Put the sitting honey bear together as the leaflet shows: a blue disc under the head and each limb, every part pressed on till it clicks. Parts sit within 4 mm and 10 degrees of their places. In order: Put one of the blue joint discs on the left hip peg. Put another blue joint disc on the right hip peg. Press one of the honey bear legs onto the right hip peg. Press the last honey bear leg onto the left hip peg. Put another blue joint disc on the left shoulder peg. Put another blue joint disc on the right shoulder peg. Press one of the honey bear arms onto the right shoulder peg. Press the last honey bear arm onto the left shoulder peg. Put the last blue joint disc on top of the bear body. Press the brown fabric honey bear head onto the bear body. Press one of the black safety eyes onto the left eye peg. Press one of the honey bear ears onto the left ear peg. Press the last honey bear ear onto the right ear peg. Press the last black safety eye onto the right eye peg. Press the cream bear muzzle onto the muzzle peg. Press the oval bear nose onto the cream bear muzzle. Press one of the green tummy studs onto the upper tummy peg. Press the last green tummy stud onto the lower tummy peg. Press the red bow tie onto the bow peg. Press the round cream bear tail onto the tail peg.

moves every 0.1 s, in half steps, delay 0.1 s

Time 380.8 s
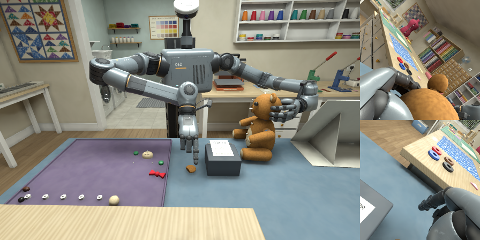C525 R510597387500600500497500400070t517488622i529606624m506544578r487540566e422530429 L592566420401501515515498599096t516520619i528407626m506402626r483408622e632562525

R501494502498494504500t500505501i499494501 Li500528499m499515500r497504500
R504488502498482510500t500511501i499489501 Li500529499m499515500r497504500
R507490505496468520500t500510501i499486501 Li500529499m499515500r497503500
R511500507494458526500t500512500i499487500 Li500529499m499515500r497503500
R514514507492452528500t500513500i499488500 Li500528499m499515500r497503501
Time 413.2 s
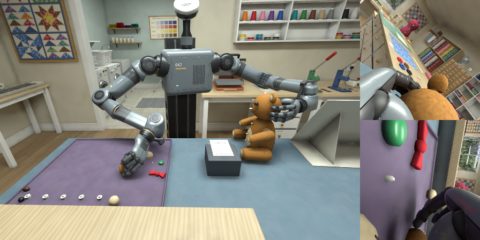C525 R445613383421557479526500403026t517514624i526569625m506545564r486543557e402570465 L592566420401501515515498599096t516520619i528407626m506402626r483408622e632562525

Rt500493500i501512500m500499507r500498506 Li500528499m499515500r497503500
Rt500496500m500499507r500498507 Li500529499m499515500r497503500
Rt500501500m500500506r500499505 Li500528499m499515500r497503501
Rm500500504r500499504 Li500528499m499515500r497503501
Rm500500503 Li500528499m499515500r497505500
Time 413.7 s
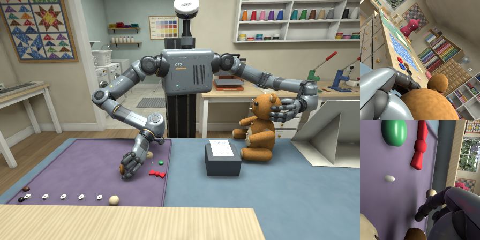C525 R445613383421557479526500403037t517509624i527581625m506544572r487540565e402570465 L592566420401501515515498599096t516520619i528407626m506402626r483408622e632562525

Li500528499m499515500r497506500
Li500529499m499515500r497506500
Li500529499m499515499r497504500
Li500529499m499515499r497504500
Li500528499m499515500r497504500
Li500528499m499515500r497504500
R507494502 Li500528499m499515500r497503500
R520484504 Li500529499m499515500r497503500
R526474506 Li500528499m499515500r497503500
R525466508 Li500528499m499515500r497504501
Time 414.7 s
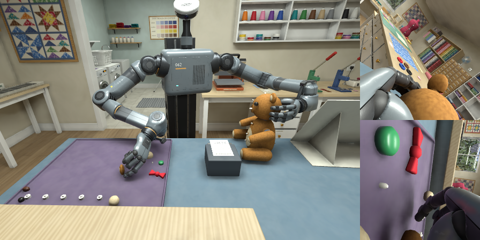C525 R447611384421557479526500403036t517510624i527582625m506544575r487540566e403570464 L592566420401501515515498599096t516520619i528407626m506402626r483408621e632562525

R521462506 Li500528499m499515500r497503501
R514462504e504492486 Li500528499m499515500r497504500
R508472504 Li500529499m499515500r497506500
Li500528499m499515500r497506500
R500498500 Li500528499m499515500r497504500
